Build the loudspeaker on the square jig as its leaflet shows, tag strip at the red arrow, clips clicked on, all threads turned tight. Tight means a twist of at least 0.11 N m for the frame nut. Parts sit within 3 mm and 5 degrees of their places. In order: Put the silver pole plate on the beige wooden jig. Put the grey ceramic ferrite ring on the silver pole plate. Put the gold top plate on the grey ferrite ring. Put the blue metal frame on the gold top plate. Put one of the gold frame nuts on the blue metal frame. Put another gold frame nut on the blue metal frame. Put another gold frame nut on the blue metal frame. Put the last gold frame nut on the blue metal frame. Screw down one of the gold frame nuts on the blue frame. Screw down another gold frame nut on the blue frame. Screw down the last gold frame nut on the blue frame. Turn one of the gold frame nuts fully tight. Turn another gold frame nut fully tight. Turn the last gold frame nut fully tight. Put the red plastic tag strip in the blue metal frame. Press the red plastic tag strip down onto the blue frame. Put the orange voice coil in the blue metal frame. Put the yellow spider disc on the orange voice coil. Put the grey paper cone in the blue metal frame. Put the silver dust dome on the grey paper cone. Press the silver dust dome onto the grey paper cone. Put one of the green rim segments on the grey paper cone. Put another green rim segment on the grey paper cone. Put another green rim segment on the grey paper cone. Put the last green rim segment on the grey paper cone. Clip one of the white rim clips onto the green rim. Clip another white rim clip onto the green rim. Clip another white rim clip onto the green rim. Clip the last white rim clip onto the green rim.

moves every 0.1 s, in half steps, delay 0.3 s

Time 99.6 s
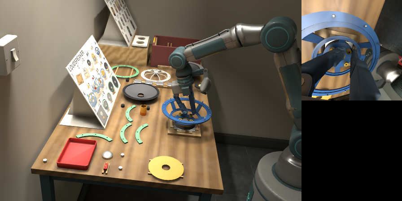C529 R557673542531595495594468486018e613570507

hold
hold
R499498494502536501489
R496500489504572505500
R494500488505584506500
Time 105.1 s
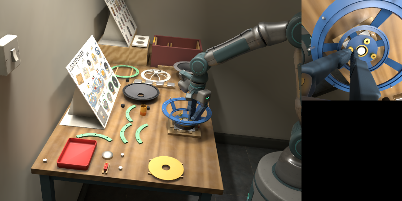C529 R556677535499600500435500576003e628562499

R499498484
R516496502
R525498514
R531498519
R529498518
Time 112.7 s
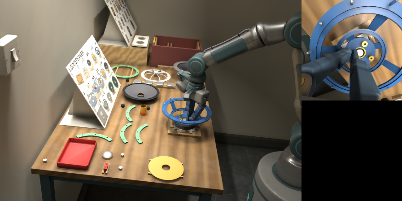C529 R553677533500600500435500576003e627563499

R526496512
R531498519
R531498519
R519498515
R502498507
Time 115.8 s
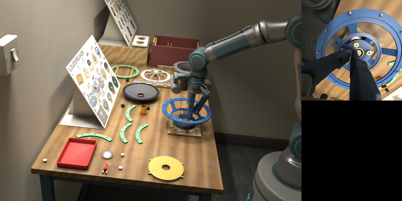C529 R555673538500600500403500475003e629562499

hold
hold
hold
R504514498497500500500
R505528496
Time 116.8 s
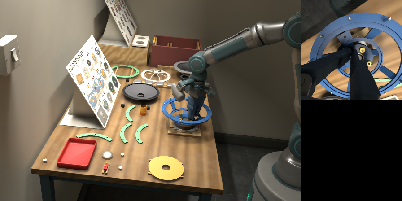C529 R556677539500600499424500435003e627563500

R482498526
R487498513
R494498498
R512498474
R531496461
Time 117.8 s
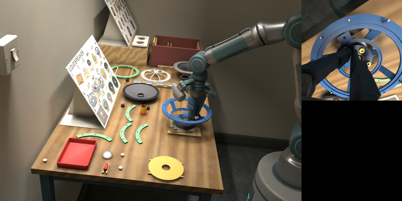C529 R557677539500600500424500435003e628563500

R483498525
R487498513
R494498498
R512498474
R531496461
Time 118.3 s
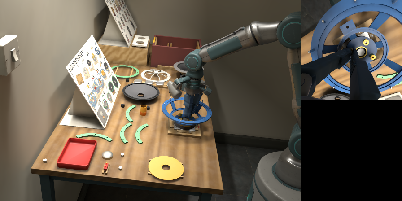C529 R552677544500600499423499436003e624564503

R530496475
R515498497
R497500513
R487498523
R481498528
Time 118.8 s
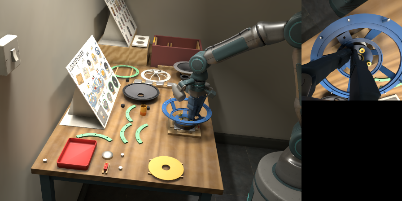C529 R557677539500600500423499436003e628563500

R482498526
R487498513
R494498498
R512498474
R531496461
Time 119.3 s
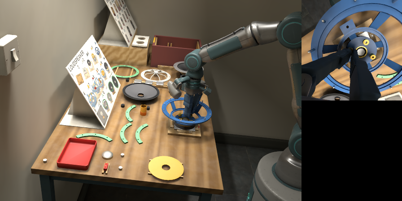C529 R552677544500600499423499436003e624564503

R531496473
R515498497
R496500515
R487498523
R482498526
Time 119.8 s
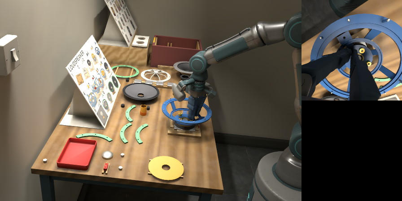C529 R557677539500600500423499436003e628563500

R482498526
R486498515
R494498498
R514498473
R531496461
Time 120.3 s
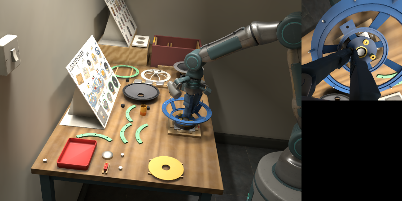C529 R552677544500600499423499436003e624564503

R530496475
R515498497
R497500513
R487498523
R482498526
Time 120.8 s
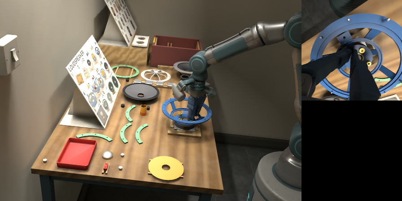C529 R557677539500600500423499436003e627563500

R482498526
R492498517
R499498507
hold
hold
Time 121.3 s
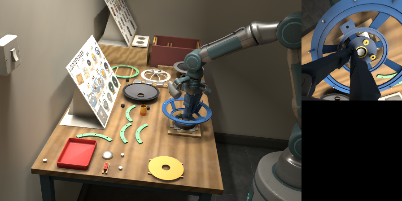C529 R552677544500600499423499436003e624564503

R498498499
R498498493
R512498474
R531496461
R531496473
R517498498
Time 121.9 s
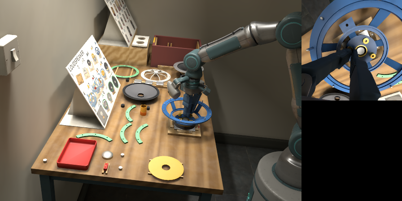C529 R552677543500600499423499436003e623565504

R499500514
R487498523
R483498528
R482498526
R486498515
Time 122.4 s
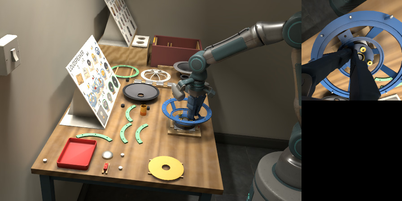C529 R555677540500600499423499436003e627563501

R494498498
R512498474
R531496461
R530496475
R517498498
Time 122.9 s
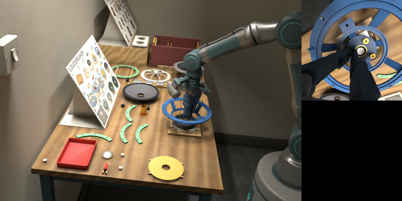C529 R552677543500600499423499436003e623565504

R498500516
R487498523
R483498528
R482498526
R486498515
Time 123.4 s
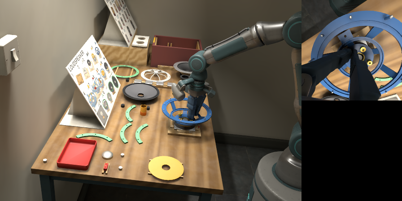C529 R555677540500600499423499436003e627563501

R494498498
R512498474
R530498462
R530496475
R517496498
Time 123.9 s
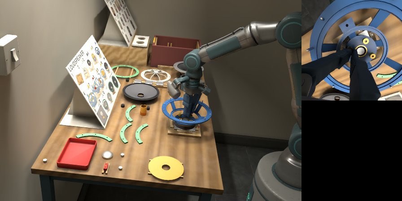C529 R552677543500600499423499436003e623565504

R499498514
R487500523
R482500529
R482498526
R486498515
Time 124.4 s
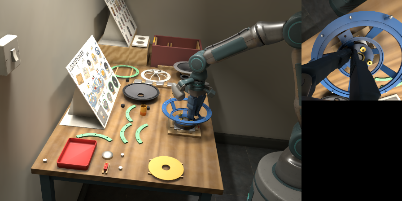C529 R555677540500600499424499436003e627563501

R494498498
R512498474
R531496461
R530496475
R517498498
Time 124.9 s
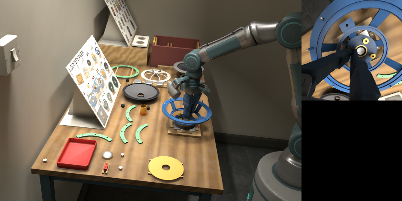C529 R552677543500600499423499436003e623565504

R499500514
R487498523
R482498529
R482498526
R487498513
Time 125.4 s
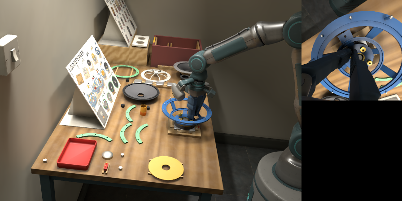C529 R555677540500600499424499436003e627563501

R494498498
R512498474
R530498462
R530496475
R517496498
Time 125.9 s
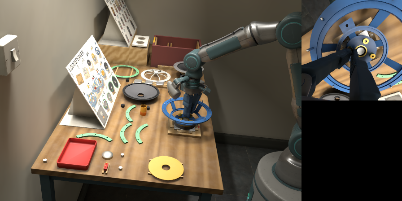C529 R552677543500600499423499436003e623565504

R499498514
R487500523
R482500529
R482498526
R487498513
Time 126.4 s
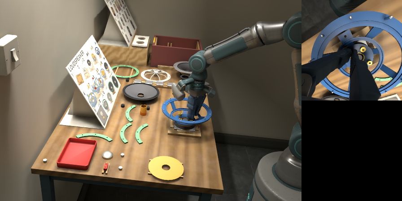C529 R555677540500600499423499436003e627563501

R494498498
R512498474
R530496462
R530496475
R517498498
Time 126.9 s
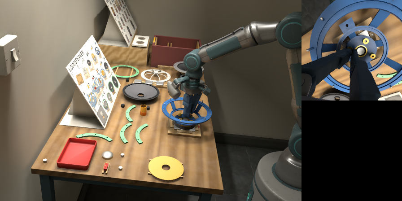C529 R552677543500600499423499436003e623565504

R499500514
R487498523
R483498528
R483498528
R491498518
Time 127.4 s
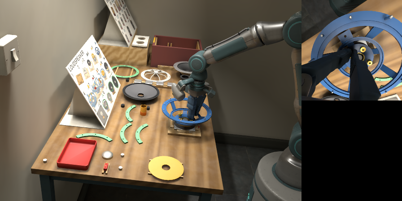C529 R555677540500600499423499436003e627563501

hold
hold
R500488497
R496478492500494500500
R496474492500470500500
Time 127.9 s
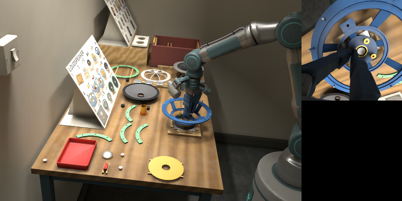C529 R552677544500600499423499436003e623565504

R496480495500442500500
R494488498500424500500
R493494499499416502500
R494498501499412502500
R496498502499412502500
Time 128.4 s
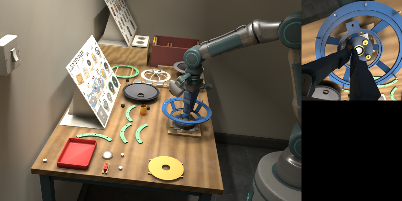C529 R551673543500600499446499416003e625564503

R494498501499412502500
R494498501500412500500
R494498501500414500500
R496498499499424502500
R498498499499454502500
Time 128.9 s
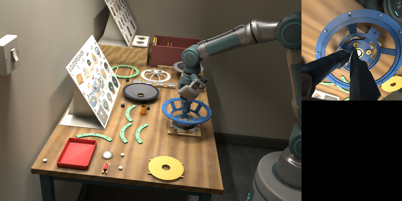C529 R549673543500600499525499403003e623565503

hold
R500498500500498500500
hold
hold
R504514501502500501500
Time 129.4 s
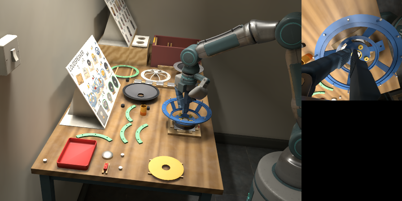C529 R548673544500600499565499424003e622565503

R505528504
R499522507503500500500
R492506507
R487498495
R477498487
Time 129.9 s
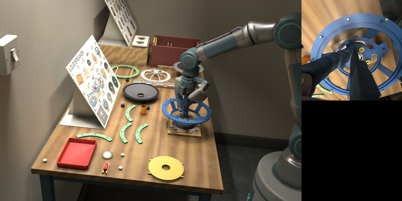C529 R548677544500600500565500424003e621566504

R475498480
R475498480
R485496483
R502496491
R525496510
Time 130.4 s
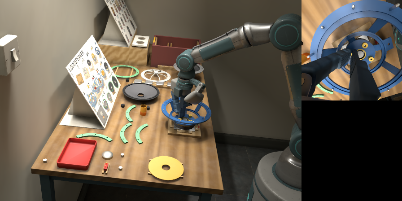C529 R544677542501600500565500424003e618567504

R539496528
R528496527
R505498514
R485498496500500500500
R479498484
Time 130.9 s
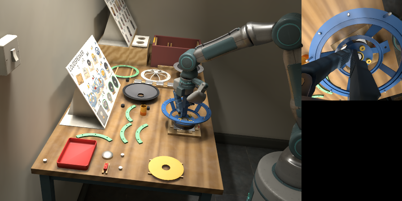C529 R548677544500600500565500424003e620566504

R473498479
R473498479
R487498485
R502498491
R525496510
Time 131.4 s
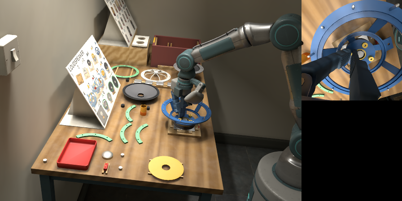C529 R544677542500600500565500424003e618567504

R539496528
R528496527
R505498514
R485498496
R479498484
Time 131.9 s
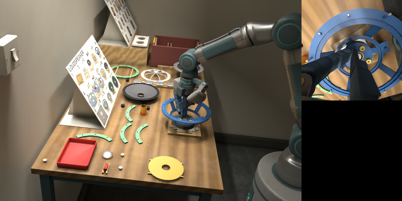C529 R548677544500600500565500424003e620566504

R473498479
R473498479
R485498483
R502498491
R525498510
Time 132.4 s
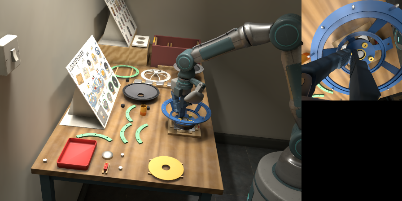C529 R544677542501600500565500424003e618567504

R539496528
R528496527
R505498514
R485498496
R479498484
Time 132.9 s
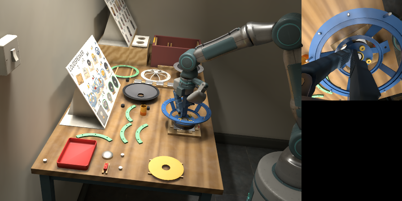C529 R548677544500600500565500424003e620566504

R473498479
R475498480
R487498485
R502496491
R525496510
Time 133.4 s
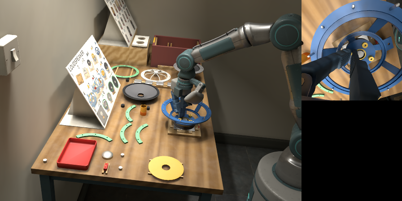C529 R544677542500600500565500424003e618567504

R539496528
R528498527
R505500514
R485498496
R479498484
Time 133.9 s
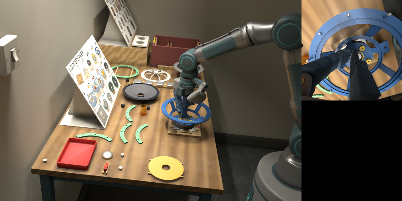C529 R548677544500600500565500424003e620566504

R473498479
R473498479
R483498486
hold
hold
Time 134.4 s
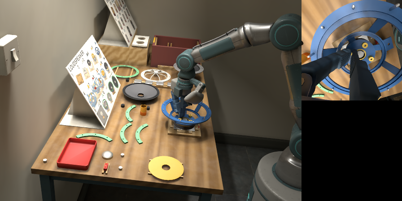C529 R544677542500600500565500424003e618567504

R499496502
hold
R502496497
R508496496
R527496511
R539498528
R526498528
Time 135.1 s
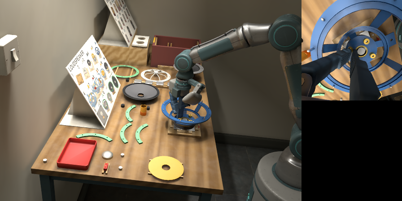C529 R542677540500600500565500424003e617567504

R503498515
R485498496
R477498484
R472498481
R475498480
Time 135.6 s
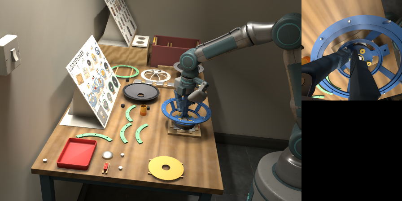C529 R548677545500600500565500424003e620566505

R485496483
R502496491
R525498510
R539498528
R525496527
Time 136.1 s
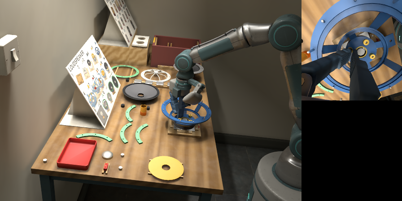C529 R542677541500600500565500424003e617567504

R505498514
R487498497
R478498486
R470498479
R473498479
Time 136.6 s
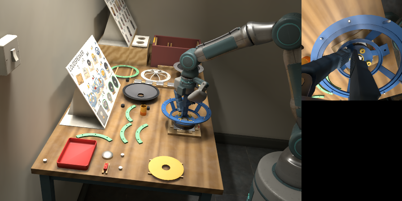C529 R548677545500600500565500424003e620566505

R485498483
R502496491
R525496510
R539496528
R526498528
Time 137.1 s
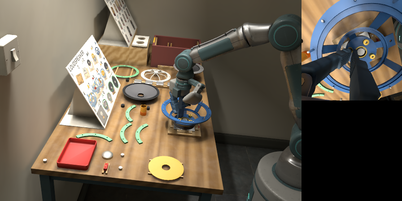C529 R542677541500600500565500424003e617567504

R505498514
R485498496
R477498484
R472498481
R473498479
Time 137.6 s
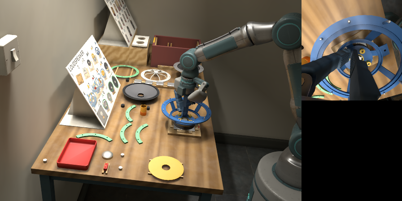C529 R548677545500600500565500424003e620566505

R485496483
R502496491
R525496510
R540498526
R528498527
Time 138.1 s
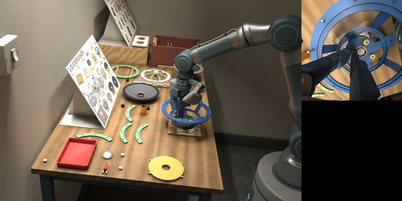C529 R542677541500600500565500424003e617567504

R503498515
R484498498
R477498484
R472498481
R475498480
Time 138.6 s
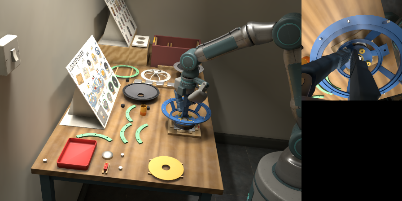C529 R548677545500600500565500424003e620566505

R485496483
R502496491
R525496510
R539496528
R526498525
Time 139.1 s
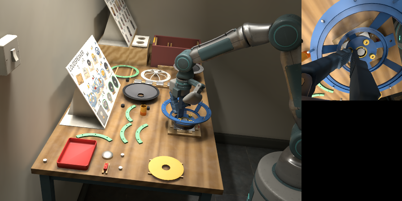C529 R542677541500600500565500424003e617567504

R503500512
R485498496
R478496486
R474498482
R475498480
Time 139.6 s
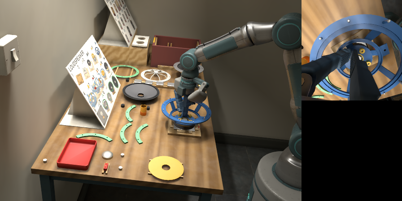C529 R547677545500600500565500424003e620566505

R485496483
R502496491
R525496510
R540498526
R526498525
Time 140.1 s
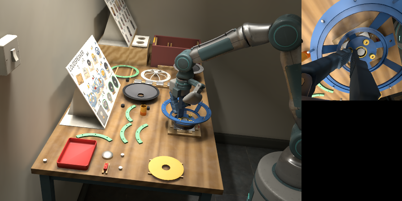C529 R542677541500600500565500424003e617567504

R502498514
R484498498
R478498486
R474498482
R473498479
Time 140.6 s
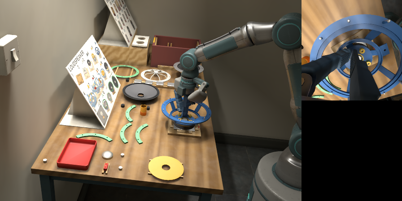C529 R547677545500600500565500424003e620566505

R481496488
R491496495
hold
hold
R502486497
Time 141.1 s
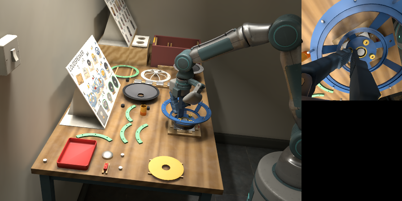C529 R543677541501600500565499424003e617567504

R508476493502494501500
R509474492502470501500
R508480493499442502500
R502490494498422499500
R501496493500416500500
R500498490500414500500
